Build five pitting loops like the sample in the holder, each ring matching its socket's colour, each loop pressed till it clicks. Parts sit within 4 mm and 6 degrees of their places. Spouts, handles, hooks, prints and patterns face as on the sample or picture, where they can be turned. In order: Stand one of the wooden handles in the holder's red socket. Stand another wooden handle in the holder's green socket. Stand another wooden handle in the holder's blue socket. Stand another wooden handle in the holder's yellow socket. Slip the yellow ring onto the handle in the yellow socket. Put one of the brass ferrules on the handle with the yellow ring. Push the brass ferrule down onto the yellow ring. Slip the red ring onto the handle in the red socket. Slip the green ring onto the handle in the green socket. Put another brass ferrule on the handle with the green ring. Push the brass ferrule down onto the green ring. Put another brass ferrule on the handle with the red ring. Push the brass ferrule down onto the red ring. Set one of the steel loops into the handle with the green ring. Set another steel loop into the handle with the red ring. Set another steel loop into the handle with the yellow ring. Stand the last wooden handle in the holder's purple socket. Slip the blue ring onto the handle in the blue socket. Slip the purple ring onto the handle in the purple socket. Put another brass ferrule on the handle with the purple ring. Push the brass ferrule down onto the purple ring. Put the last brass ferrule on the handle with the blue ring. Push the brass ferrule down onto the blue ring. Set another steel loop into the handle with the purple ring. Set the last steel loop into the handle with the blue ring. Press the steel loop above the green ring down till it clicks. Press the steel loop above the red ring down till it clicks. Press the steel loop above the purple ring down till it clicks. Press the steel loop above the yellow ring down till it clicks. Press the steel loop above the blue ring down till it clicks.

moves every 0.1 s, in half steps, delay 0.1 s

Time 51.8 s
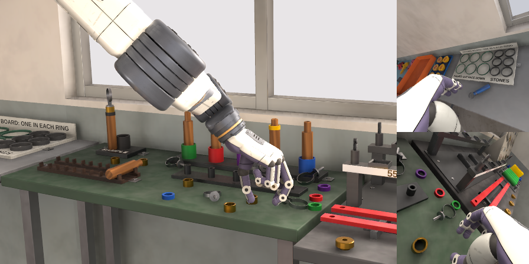C513 R527596537500600500598500480033t515522625i524571625m506571625r490540566l479539559e485523464 L344518615500600500523500403096t515512623i521394624m504394625r487393622l472396602e300514541

R479496507
R458492513
R439490519e491512506
R433492521e490516509
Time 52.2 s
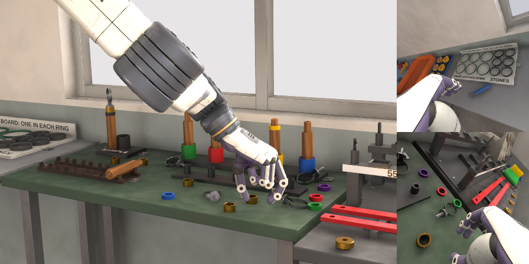C513 R523595538500600500598500480033t515522625i524571625m506571625r490540566l479539559e484524464 L344518615500600500523500403096t515512623i521394624m504394625r487393622l472396602e300514541

R443502518e488518511
R458512513e488516511
R477512508
hold
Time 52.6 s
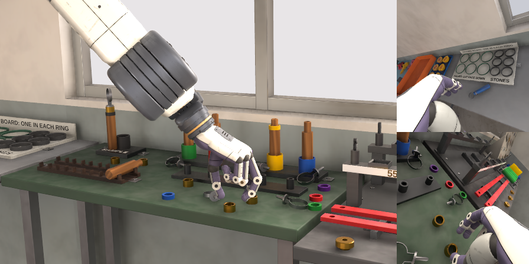C513 R512595542501600500598499480033t515522625i524571625m506571625r490540566l479539559e482528466 L344518616500600500523500403096t515512623i521394624m504394625r487393622l472396602e300514541

hold
hold
R500512500
R500524500500502502500t500506500i500495500m500495500
R500524500
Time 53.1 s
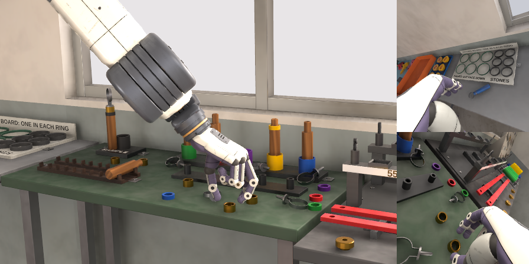C513 R511597542500600500598500480033t515522625i524571625m506571625r490540566l479539559e481528466 L344518615500600500523500403096t515512623i521394624m504394625r487393622l472396602e300514541

R500514500500500500500t499506500i500494500m500495500
R500508500t499506500i500494500m500495500
Rt500505500i500494500m500495500
R500502500i499494500m500495500
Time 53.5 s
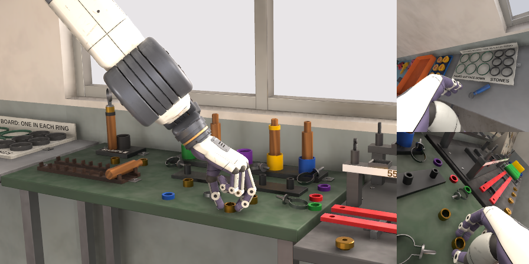C513 R511600542500600500598500479020t515529625i524564626m506565625r490540566l479539559e480530467 L344518615500600500523500403096t515512623i521394624m504394625r487393622l472396602e300514541

Rt501506498i499497499m500498499
Rt502514496i499495498m500496498r500501498l500500498
Rt502521492i498492496m500493496r500500497
Rt502521492i498490496m499492496r500500497l501500497
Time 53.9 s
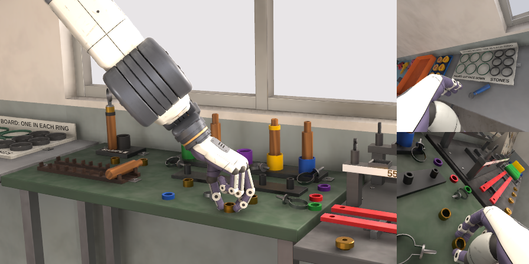C513 R511601542500600500598500479016t515531625i524562626m506562625r490540565l479539559e480530467 L344518615500600500523500403096t515512623i521394624m504394625r487393622l472396602e300514541

R503490503t502521493i498489497m499490496r500500497
R507470513500498500500t502519494r500500497l501501498
R516450533500496500500r500500497l500500498
R527444557500492500500i498489496r500500497l500500498e535486541
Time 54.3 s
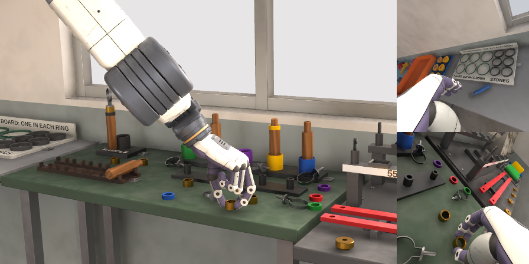C513 R511598543500600500598500480015t514532624i524562626m506562625r490540561l479539556e481529467 L344518615500600500523500403096t515512623i521394624m504394625r487393622l472396602e300514541

R536442580500490500500e542486562
R542444593500488500500t503520493m500491496r500501498l500501498e543486574
R545446598500488500500e539484581
R547446599500488500500
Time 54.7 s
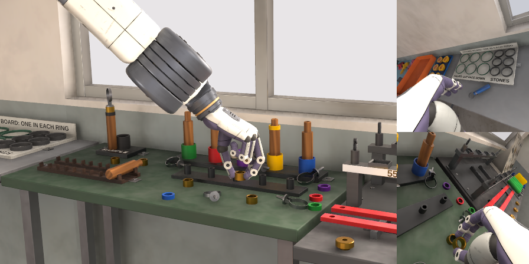C513 R518587557500600500599500486015t514532624i524561625m506562625r490540558l479540553e488527478 L344518615500600500523500403096t515512623i521394624m504394625r487393622l472396602e300514541

R547448599500488500500r500501498l500501498
R547448599500488500500
R546448602500488500500
R546450602500488500500r499502499
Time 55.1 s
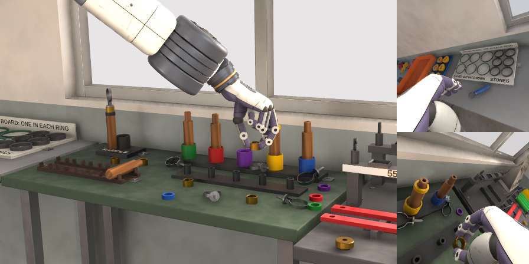C513 R527577577500600499600500494015t514532624i524561625m506562625r490541556l478541551e495523495 L344518615500600500523500403096t515512623i521394624m504394625r487393622l472396602e300514541

R545454596502488500500e514466587
R543460588502490500500e508466581
R534472572501492498500
R526490555501494498500
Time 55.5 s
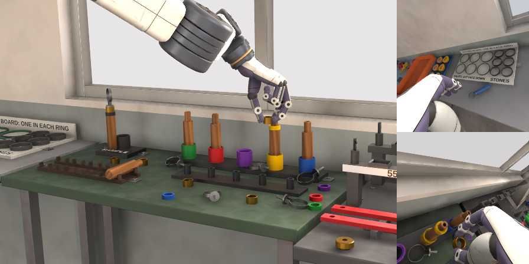C513 R537567596499600499600501502015t514532624i524561625m506562625r490543556l478541551e497516513 L344518616500600500523500403096t515512623i521394624m504394625r487393622l472396602e300514541

R517500535
R508502517500498500500
hold
hold
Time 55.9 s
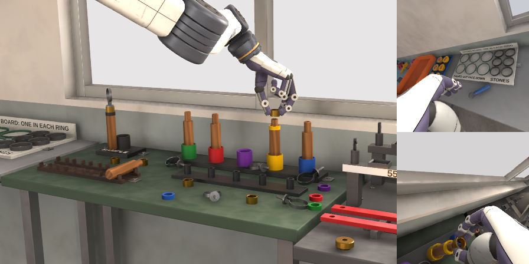C513 R540566604500600499600500505015t514532624i524561625m506562625r490543556l478541551e496514521 L344518616500600500523500403096t515512623i521394624m504394625r487393622l472396602e300514541

hold
hold
hold
R498502500
hold
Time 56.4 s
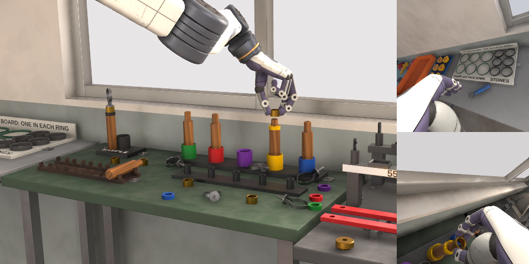C513 R540566604500600499600500505015t514532624i524561625m506562625r490543556l478541551e496514522 L344518616500600500523500403096t515512623i521394624m504394625r487393622l472396602e300514541

hold
hold
R500508502
R499514502
R499518502
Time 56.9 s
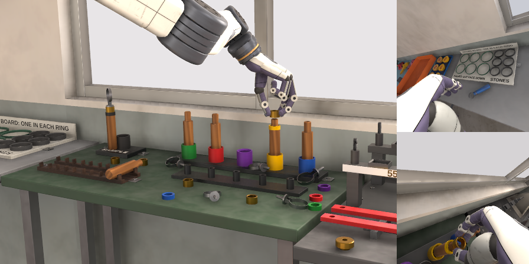C513 R540567604500600499600500505015t514532624i524561625m506562625r490543556l478541551e496515522 L344518615500600500523500403096t515512623i521394624m504394625r487393622l472396602e300514541

R498516500t503515495i499492497m500493497
R500512500t501505499i500497499m500498499
Rt500499500i500501500m500501500
Rt500497500i499504500m500503500
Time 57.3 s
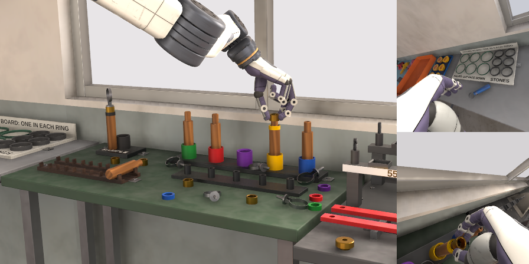C513 R540569605500600500600500505016t514531624i525562625m506562625r490543556l478541551e495516522 L344518615500600500523500403096t515512623i521394624m504394625r487393622l472396602e300514541

Rt500495500i499505500m500505500
Rt501495500i500506500m500506500r500498504l500500503
Ri500504500m500504500l500499503
Rt501499500m500501500r500498507l501498506
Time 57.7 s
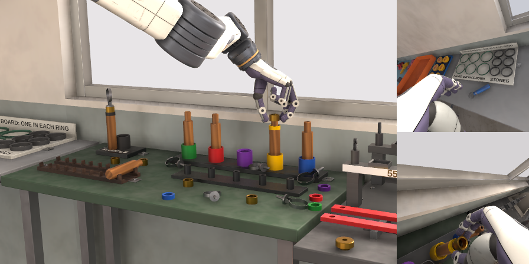C513 R540570605500600499600500505027t514526624i524568625m506568625r490542558l478541552e494516522 L344518616500600500523500403096t515512623i521394624m504394625r487393622l472396602e300514541

Rl501499503
Ri500499500r500500504
Rr500500502l500500502
R500496500r500500502
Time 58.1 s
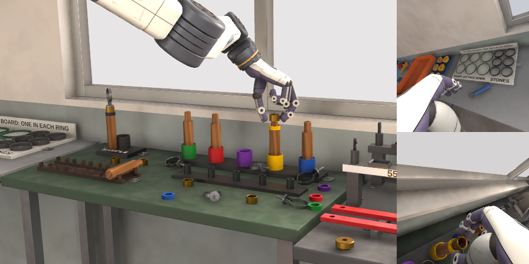C513 R540570605500600499600500505028t515525624i524568625m506568625r490541563l478540556e494516522 L344518615500600500523500403096t515512623i521394624m504394625r487393622l472396602e300514541

R500472500r500500502
R500450500t500505500i500496500m500496500l501499502
R500458498
Rt500505500i500495500m500496500
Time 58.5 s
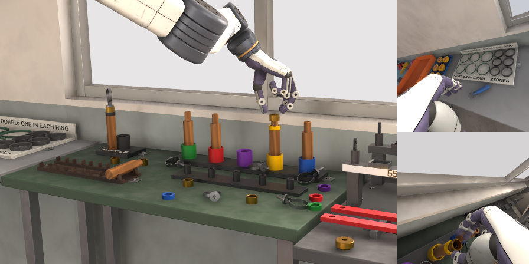C513 R540564605500600500600500505023t515527624i524566625m506566625r490540566l479539559e496514522 L344518615500600500523500403096t515512623i521394624m504394625r487393622l472396602e300514541

R500504498t500504500i500495500m500496500
R500510500t500504500i500495500m500496500
R500512500t500504500i500495500m500496500
R500508500t500504500i500495500m500496500
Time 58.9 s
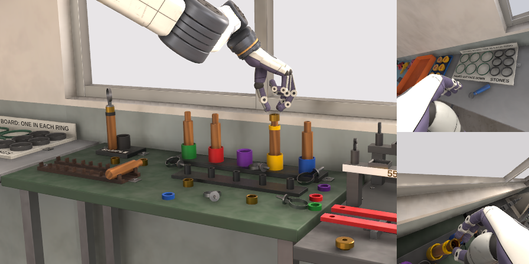C513 R540564604500600499600500505013t515533624i524560625m506561625r490541566l479539560e496514521 L344518616500600500523500403096t515512623i521394624m504394625r487393622l472396602e300514541

Rt500504500m500496500
Rt500505498i499498499m500498499
Rt502519493i498491496m500492496r500500498l500501498
Rt500505498i500497499m500498499r500499500l500501500
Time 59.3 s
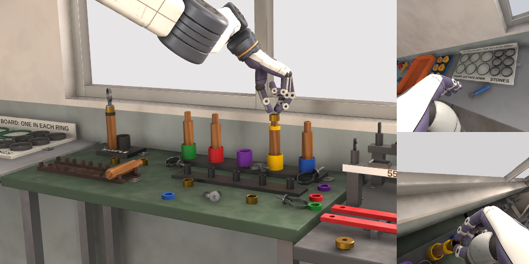C513 R540565604500600499600500505002t515539623i523555625m506557624r490541566l479539559e496514521 L344518615500600500523500403096t515512623i521394624m504394625r487393622l472396602e300514541

Rt501513495i499493498m500494498r500500498l500501498
Rt500502500i500498500m500500501r500500497l501501497
Rt500496502i500501501m500503502
Rt500492503i500503501r500500502l500499502
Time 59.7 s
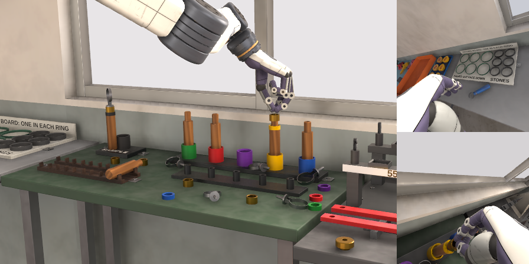C513 R540565604500600499600500505000t515544622i523553625m506554623r490540563l479540556e496514521 L344518615500600500523500403096t515512623i521394624m504394625r487393622l472396602e300514541

Rt500494502m500502502r500500502l500500502
Rm500500501r500500502l500500502
Rr500500502l500500502
Rl500500501
R500502500r500500501l500499501
R500508502
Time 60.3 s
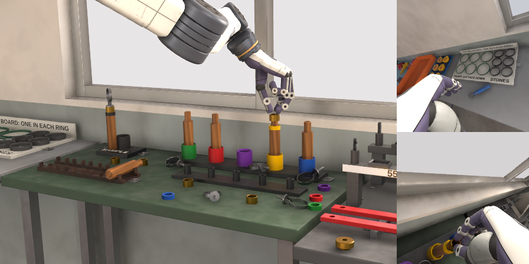C513 R540565604500600499600500505003t515538624i523556625m506556626r490540566l478539559e496514521 L344518615500600500523500403096t515512623i521394624m504394625r487393622l472396602e300514541

R499516502502500500500
R498526500
R498542499
R497560497499500502500
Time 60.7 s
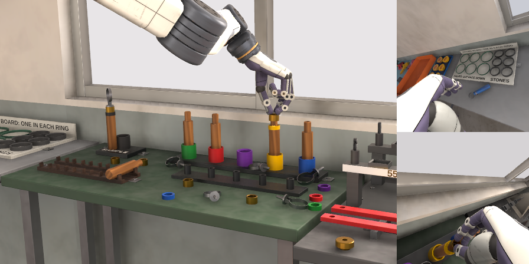C513 R540566605501600501600499505002t515538624i523555625m506555625r490540566l478539560e495515522 L344518615500600500523500403096t515512623i521394624m504394625r487393622l472396602e300514541

R498570499i501501501m501502501
R498558499i501502501
Rm501503502
Rt500502500i501505502
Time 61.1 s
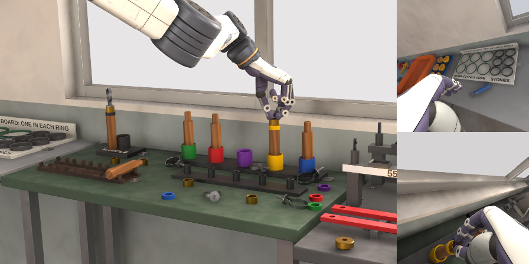C513 R540569605502600503600498505001t515537624i523552624m506554624r490540566l478539560e494517522 L343518614501600500523500403096t515512623i521394624m504394625r487393622l472396602e300514541

Ri501506502m500504502
Rm500504503
Ri501507502
R498542499t501488500i502520502m500517503
R498514499t501480499i503528501m500525502
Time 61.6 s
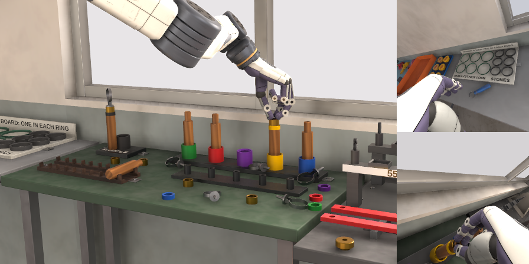C513 R540569605502600503600497505001t515538625i523553624m506555624r490540566l478539560e494517522 L343518614501600500523500403096t515512623i521394624m504394625r487393622l472396602e300514541

R500488498t501477499i502530500m500527501e513486493
R503468497497504503500t500490500i500522499m500520501
R506454484499512502500t499499500i498499500m500504500
R507458463500524500500t499503501i499490501m500492500
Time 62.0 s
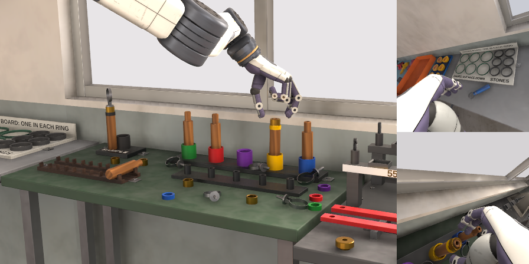C513 R540567605500600500600500504050t516518624i525584624m506582625r490540566l478539560e496515521 L345518616500600500523500403096t515512623i521394624m504394625r487393622l472396602e300514541

R511482446500532500500i499489501m500490500
R519514436500538500500t500502500i500494500m500493500
R525538434498538500500
R525546434498540499500
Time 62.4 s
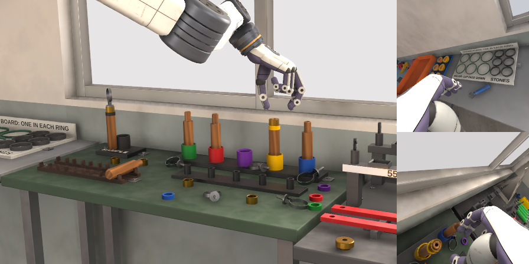C513 R542562595500600501599500484038t515521624i524573625m506574625r490540566l478539560e497514518 L344518615500600500523500403096t515512623i521394624m504394625r487393622l472396602e300514541

R521546435498540499500
R517550434500540498500
R517550436500540498500
R519554437500540500500e492514492
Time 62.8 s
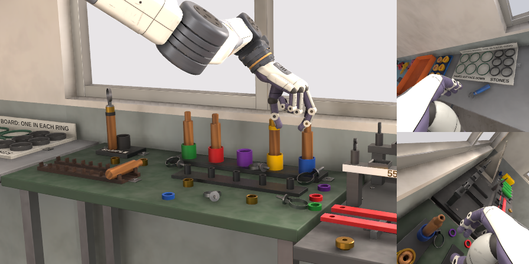C513 R547572582501600500591499458036t515522624i524573625m506573626r490540566l478539560e495519514 L344518615500600500523500403096t515512623i521394624m504394625r487393622l472396602e300514541

R522552439498540500500
R519554437498542500500
R518552440500540498500
R518552440500540498500
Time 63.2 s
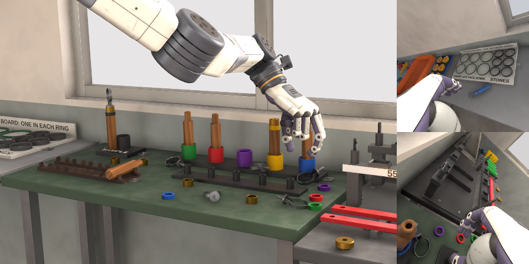C513 R551582569500600499575499434036t515522624i524573625m506573626r490540566l478539560e493521513 L344518615500600500523500403096t515512623i521394624m504394625r487393622l472396602e300514541

R517550444500536498500
R515548451498534499500
R511544462498528500500
R508538475500520500500
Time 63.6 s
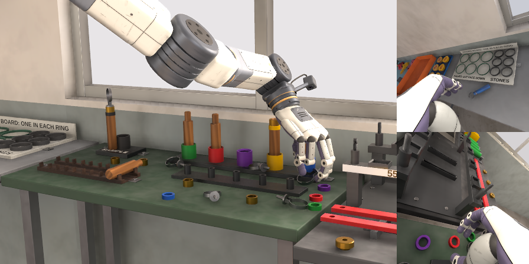C513 R554592558501600498556498417036t515522624i524573625m506573626r490540566l478539560e491524515 L344518615500600500523500403096t515512623i521394624m504394625r487393622l472396602e300514541

R504526484500512500500
R500514494
hold
R500500500
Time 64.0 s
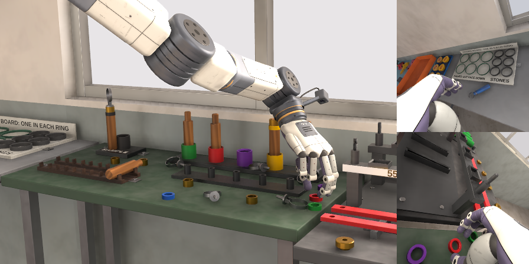C513 R555598554501600498547498412036t515522624i524573625m506573626r490540566l478539560e490523520 L344518616500600500523500403096t515512623i521394624m504394625r487393622l472396602e300514541

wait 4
R502500500
hold
hold
hold
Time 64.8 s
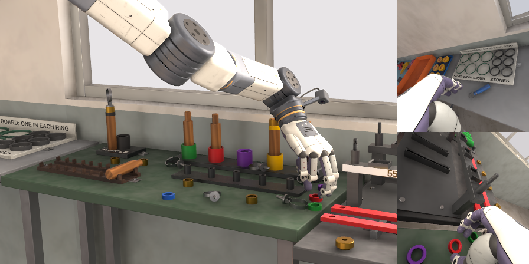C513 R555598554501600498547498412036t515522624i524573625m506573626r490540566l478539560e490523520 L344518615500600500523500403096t515512623i521394624m504394625r487393622l472396602e300514541

R499510502
R499518502t500503500i500495500m500495500
R498520500
R500512500500502498500t500503500i500495500m500494500
R500506500t500504500i500495500m500494500
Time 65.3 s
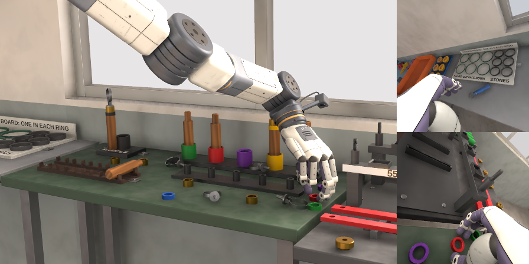C513 R555601555501600498547498412031t515523624i524569625m506569626r490540566l478539560e489523522 L344518615500600500523500403096t515512623i521394624m504394625r487393622l472396602e300514541

Ri500495500m500494500
Rt501504500i500495500m500494500
Rt501504500i500495500m500494500
Rt501500500i500495500m500499499
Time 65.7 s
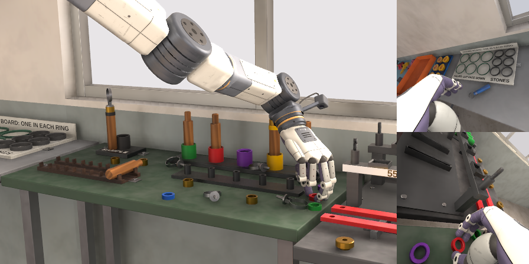C513 R555601555502600498547498412022t514526624i524563625m506563626r490540566l478539560e489523523 L344518615500600500523500403096t515512623i521394624m504394625r487393622l472396602e300514541

Rt501502500i500499500m500498499
Rt501507498i499498499m500496498r500500499l501500499
R500494500500498500500t501511498i499497499m500494498r500500497l501500497
R500474500500494500500m500495498
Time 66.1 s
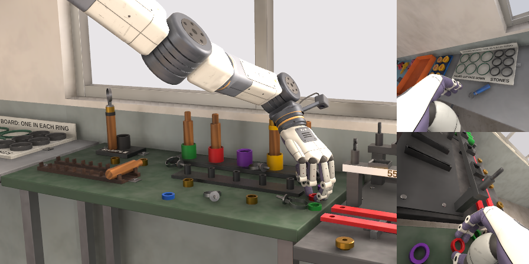C513 R555601555502600498547498412021t514525624i524561626m506561626r490540566l478539559e489523522 L344518615500600500523500403096t515512623i521394624m504394625r487393622l472396602e300514541

R497446505500488500500t501509498r500500497l501501497
R491424513500478500500t501508498r500500497l501501497
R480416528500470500500t500507499m500496499r500500497
R468416545498464500500r500500497l500500498e521486460
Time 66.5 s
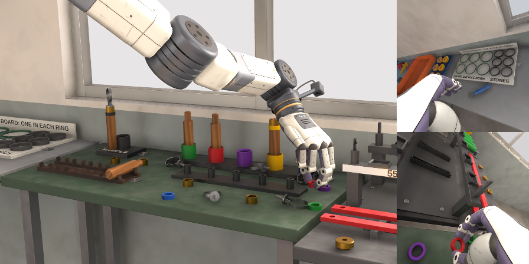C513 R555592556502600498554498416020t515527624i524562626m506561626r490540562l479540556e491524514 L344518615500600500523500403096t515512623i521394624m504394625r487393622l472396602e300514541

R458426562499462502500i499497499r500501498l500501498
R450440572499460502500
R444456580500462502500t500507498r500501499l500501499
R441468585500462500500r500501499
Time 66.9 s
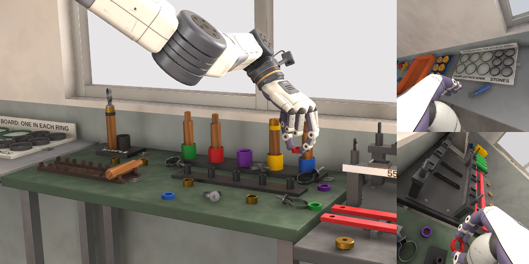C513 R547577567502600498574497433020t515526625i524562626m507561626r490541559l479541553e494522509 L344518615500600500523500403096t515512623i521394624m504394625r487393622l472396602e300514541

R442476589500462500500
R440480589500462500500
R438482592500462502500i500498499m500497499l500500501e492494541
R438482590500460502500e490492544
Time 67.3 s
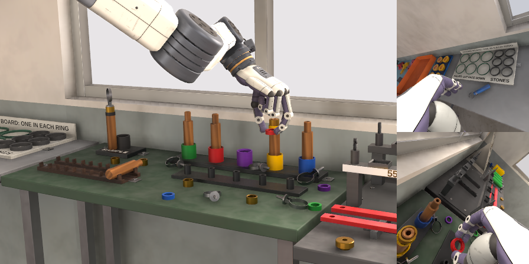C513 R535571584502600498589497454020t515526624i523562626m507561626r490541558l479541553e493521515 L344518615500600500523500403096t515512623i521394624m504394625r487393622l472396602e300514541

R440482589500460500500e486494545
R438482590502462500500e482498546
R438484590502462501500
R439484587500462502500
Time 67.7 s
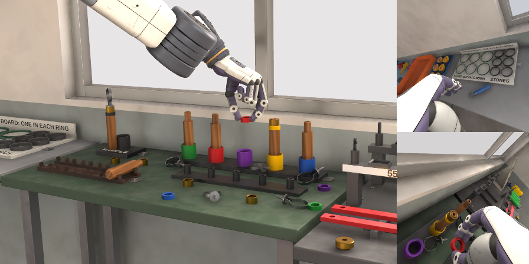C513 R523568602503600499598497480020t515526624i524562625m507561626r490541558l478541553e490520525 L344518615500600500523500403096t515512623i521394624m504394625r487393622l472396602e300514541

R442488582500464500500
R449492575500468500500
R458500562502474500500
R470508545502482501500
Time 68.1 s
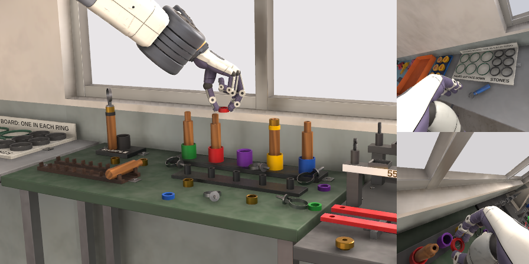C513 R511565619502600499600498505020t515526624i524562625m507561626r490541558l478541554e485520535 L344518616500600500523500403096t515512623i521394624m504394625r487393622l472396602e300514541

R480512526500488502500
R493506512
hold
R500500500502500500500
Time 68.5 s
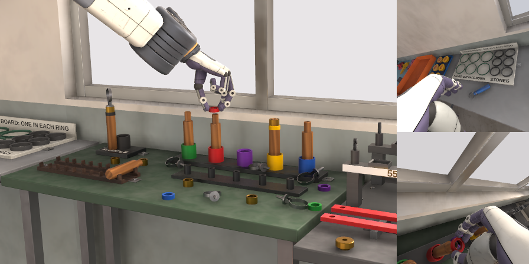C513 R507566626502600499599498514020t515526624i524562625m507561626r490541558l478541554e482520538 L344518616500600500523500403096t515512623i521394624m504394625r487393622l472396602e300514541

hold
hold
R504508499
R504518501
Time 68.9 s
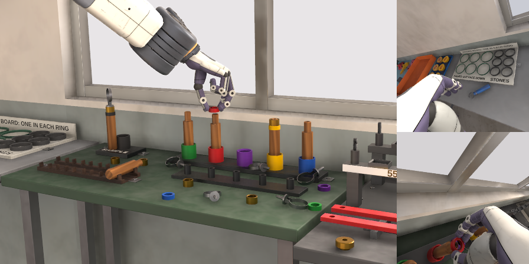C513 R506566626502600500599498514020t515526624i524562625m507561626r490541558l478541554e482521538 L344518615500600500523500403096t515512623i521394624m504394625r487393622l472396602e300514541

R502526501t499506499m499496498
R500526500
R500526500
R500522500t500505499i500498500m500497499
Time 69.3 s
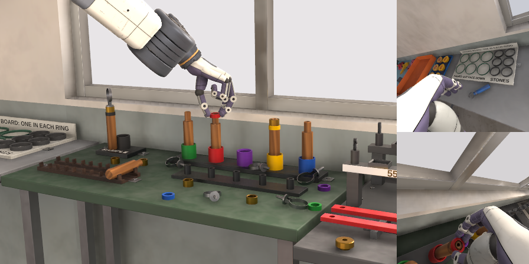C513 R507571626502600500599498514020t514526624i524562625m506561626r490541558l478541554e481522538 L344518615500600500523500403096t515512623i521394624m504394625r487393622l472396602e300514541

R500516500t500502500i500499500m500499500
Rt500499500i500501500m500501500
R500504500t500497500i500504500m500503500
Rt500495500i500506500m500505500
